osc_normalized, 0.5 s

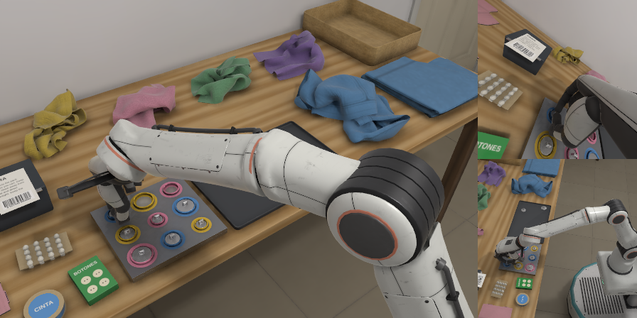R 769 52 802, -1 0 -100, 95 -32 -1, 0, tips 25 53 154, 26 77 156, 9 63 91, -15 60 82, -31 59 74. Camera 138 383 1529, 50 -57 -65, -74 -67 2

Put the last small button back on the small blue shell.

[0.010, 0.001, 0.095, 0.000, 0.000, 0.000, 0.97, -0.004, -0.024, 0.001, -0.001, 0.044, 0.000, 0.000, -0.007, 0.031, 0.002, -0.015, 0.021, 0.003, -0.012, 0.018]
